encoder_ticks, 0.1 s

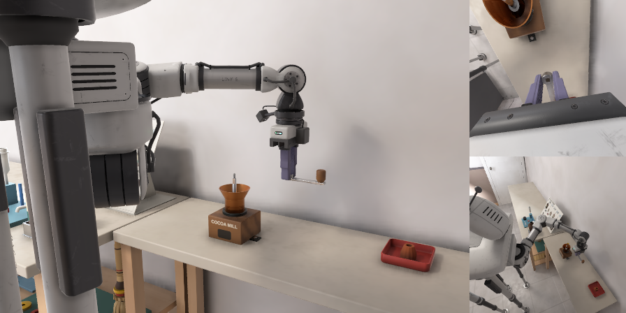R joints -60 108 87 103 -107 -89 32, 727 55 175, 1 1 -100, 97 24 1, 21. Torso joints 601. Base. Camera -24 -544 425, 67 71 -21, 72 -69 -1
1364,3275,3035,3226,825,1038,2417,21,601,0,0,2048

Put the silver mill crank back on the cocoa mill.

1290,3280,2990,3242,807,1002,2461,0,601,0,0,2048
